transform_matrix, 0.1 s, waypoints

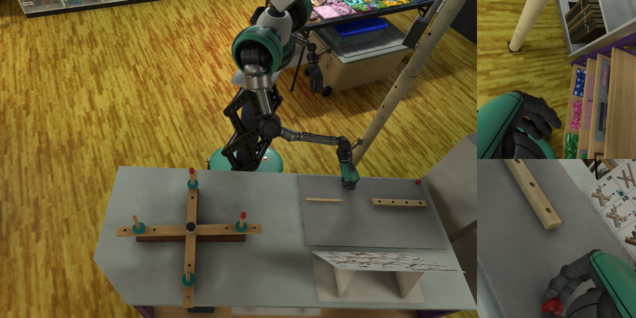R 562 -265 868, 0 0 -100, 83 -56 0, 13, tips 15 33 124, 24 60 126, 6 64 125, -10 40 62, -21 40 55. L 238 217 946, 12 -90 -41, -59 -40 70, 52, tips 15 -13 124, 21 -80 125, 4 -81 125, -12 -80 121, -27 -83 110. Base. Camera 342 -1222 2077, -19 56 -80, 90 42 8
right matrix: 0.559 0.829 -0.004 0.562 0.829 -0.559 0.001 -0.265 -0.002 -0.004 -1.000 0.868; gripper: 0.013; thumb: 0.015 0.033 0.124; index: 0.024 0.060 0.126; middle: 0.006 0.064 0.125; ring: -0.010 0.040 0.062; little: -0.021 0.040 0.055
left matrix: 0.801 -0.587 0.120 0.238 -0.157 -0.399 -0.904 0.217 0.578 0.705 -0.411 0.946; gripper: 0.052; thumb: 0.015 -0.013 0.124; index: 0.021 -0.080 0.125; middle: 0.004 -0.081 0.125; ring: -0.012 -0.080 0.121; little: -0.027 -0.083 0.110
base: 0.000 0.000 0.000

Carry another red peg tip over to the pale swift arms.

right matrix: 0.559 0.829 -0.005 0.562 0.829 -0.559 0.001 -0.266 -0.002 -0.004 -1.000 0.875; gripper: 0.000; thumb: 0.017 0.047 0.119; index: 0.022 0.051 0.123; middle: 0.006 0.056 0.122; ring: -0.010 0.040 0.059; little: -0.021 0.040 0.053
left matrix: 0.800 -0.587 0.120 0.238 -0.157 -0.399 -0.903 0.217 0.579 0.704 -0.412 0.946; middle: 0.004 -0.082 0.125; ring: -0.012 -0.080 0.122; little: -0.027 -0.082 0.109
